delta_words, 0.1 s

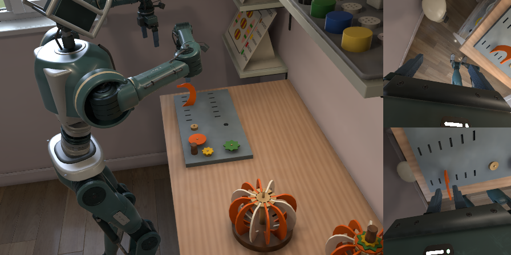R -81 881 1569, 0 100 0, 12 0 -99, 27. L -242 795 1779, 0 100 0, 50 0 -87, 110. Base. Camera 1902, -4 59 81, 100 7 0

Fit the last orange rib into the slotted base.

R right 1 down 10 tipaway 0 L right 0 B500500500
